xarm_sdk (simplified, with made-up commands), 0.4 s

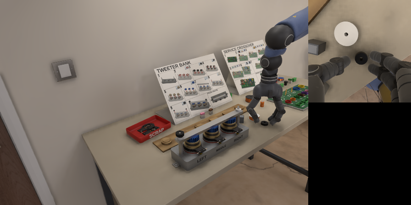R 600 -277 893, -1 0 -100, -82 -57 0, 38, tips 0 -31 176, 15 30 178, -15 30 178. Base. Camera 296 594 1382, 71 -58 -40, -66 -74 -11
arm.set_servo_cartesian([600.2, -276.6, 892.8, 179.8, 0.3, -55.2])
arm.set_gripper_position(211)
arm.move_thumb(0.0, -30.6, 176.2)
arm.move_index(15.2, 29.8, 177.9)
arm.move_middle(-15.2, 29.6, 177.9)
base.move(0.0, 0.0, 0.0)

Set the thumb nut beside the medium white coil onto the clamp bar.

arm.set_servo_cartesian([600.2, -276.1, 880.9, 180.0, 0.3, -55.2])
arm.set_gripper_position(212)
arm.move_thumb(0.0, -31.4, 176.3)
arm.move_index(15.2, 29.7, 177.9)
arm.move_middle(-15.2, 29.1, 177.9)
base.move(0.0, -0.1, 0.0)
